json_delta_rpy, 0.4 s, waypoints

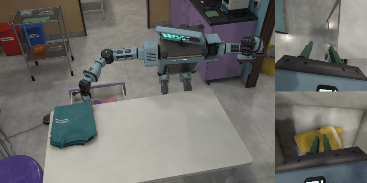R 307 -790 711, 5 -13 -99, -92 -38 0, 13. L 424 384 1028, 37 -3 -93, -9 -100 0, 55. Base. Camera 1879 -402 2172, -76 2 -65, 6 100 -5

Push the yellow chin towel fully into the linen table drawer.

{"right": {"position": {"x": -0.1, "y": -0.6, "z": -3.3}, "rotation": {"roll": -0.1, "pitch": 0.0, "yaw": 0.0}}, "left": {"rotation": {"roll": 0.1, "pitch": 0.0, "yaw": 0.1}}}
